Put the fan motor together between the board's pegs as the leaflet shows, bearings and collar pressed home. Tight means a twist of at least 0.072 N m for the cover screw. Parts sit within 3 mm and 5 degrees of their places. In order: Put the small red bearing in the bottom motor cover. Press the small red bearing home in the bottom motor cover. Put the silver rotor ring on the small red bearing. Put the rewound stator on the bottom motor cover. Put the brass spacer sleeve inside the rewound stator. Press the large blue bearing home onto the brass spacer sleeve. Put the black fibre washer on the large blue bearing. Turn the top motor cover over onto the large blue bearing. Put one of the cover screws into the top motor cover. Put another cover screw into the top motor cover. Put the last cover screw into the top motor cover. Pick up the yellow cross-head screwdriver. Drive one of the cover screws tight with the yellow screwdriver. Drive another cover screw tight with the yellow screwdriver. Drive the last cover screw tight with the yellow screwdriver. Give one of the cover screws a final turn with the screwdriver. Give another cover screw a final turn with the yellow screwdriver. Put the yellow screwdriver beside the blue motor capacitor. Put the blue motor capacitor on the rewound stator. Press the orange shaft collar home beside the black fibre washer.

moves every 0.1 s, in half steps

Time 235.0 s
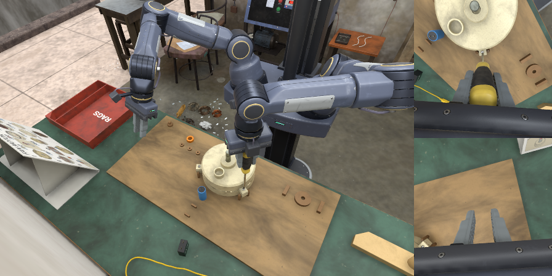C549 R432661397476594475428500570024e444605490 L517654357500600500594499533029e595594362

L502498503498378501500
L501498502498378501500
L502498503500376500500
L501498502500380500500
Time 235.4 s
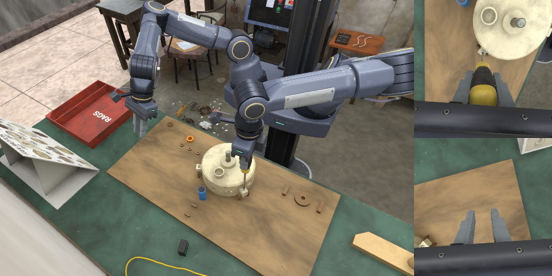C549 R432661397476594475428500570024e444605490 L517654357500600500535500594029e594588366

L501498502500378500500
L501498502498376501500
L502498503498378501500
L501498502500378500500
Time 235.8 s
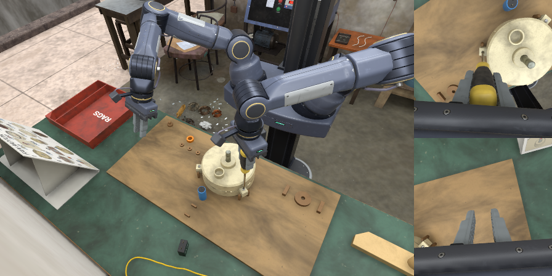C549 R432661397476594475428500570024e444605490 L517654357500600500450500587029e593583371

L501496502500376500500
L500498500500378500500
L503498501500380500500
L503498501500378500500
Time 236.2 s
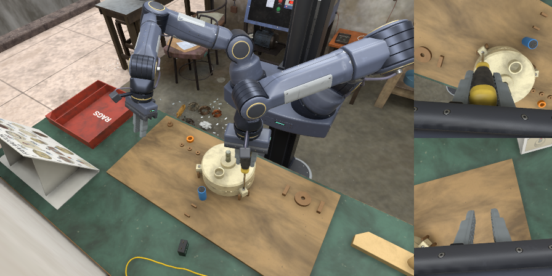C549 R431661397476594475428500570024e444605490 L516654357500600500401500517029e591579375

L503498501500376500500
L500498500500376500500
L502500499500386500500
L503504501500426500500
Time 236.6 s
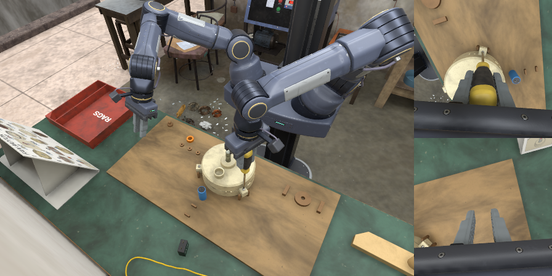C549 R431661397476594475428500570024e444605490 L516654357500600500423500436029e589575380

L504510502500478500500
L504510502499544498500
L504506502499594498500
L503504501500618500500
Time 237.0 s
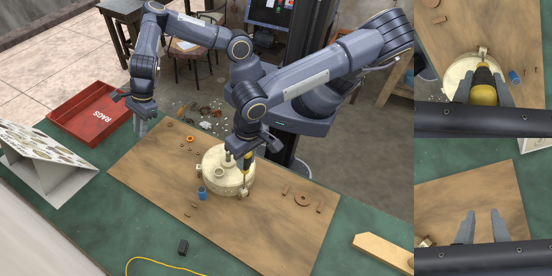C549 R432661397476594475428500570024e444605490 L516655357500600500418500443029e589576379

L504504499500626500500
L506504501500624500500
L506504501500626500500e512528468
L504504499500624500500
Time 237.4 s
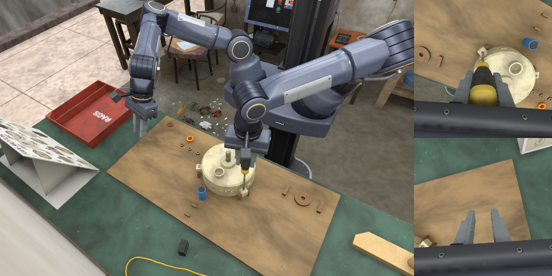C549 R431661397476594475428500570024e444605490 L516655357500600500407500537029e592580374

L504504499500626500500
L504504499500624500500
L504504499500624500500
L504504499500624500500
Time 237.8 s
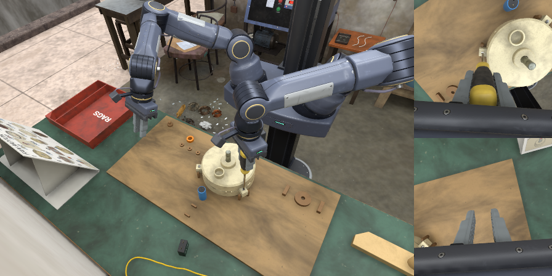C549 R432661397476594475428500570024e444604490 L517655357500600500469500595029e594585369

L504504499500626500500
L504504499500626500500
L504504499500626500500
L503504498500622500500
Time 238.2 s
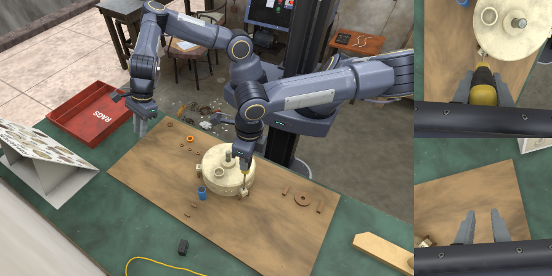C549 R432661397476594475428500570024e444604490 L517655357500600500554500584029e595590365

L503504498502626499500
L502504499502624499500
L503504501500624500500
L503504501500622500500
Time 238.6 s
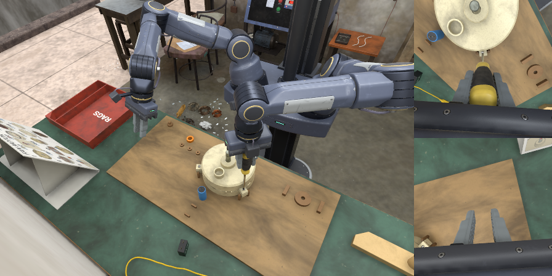C549 R432661397476594475428500570024e444604490 L517655357500600500599500511029e595595361

L503504501500624500500
L502504499502626499500
L502504499502618499500e496536483
L503504501500576500500
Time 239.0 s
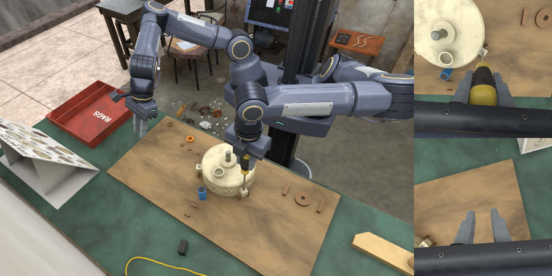C549 R432661397476594475428500570024e444604490 L516655357500600500573500432029e595601359

L503504501500530500500
hold
hold
L504498499
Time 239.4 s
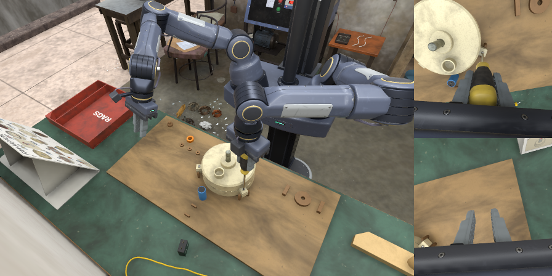C549 R432661397476594475428500570024e444604490 L516655357500600500564500423029e595602358

L504490499500492500500
L506490501500452500500
L504492502500406500500
L504498502500384500500
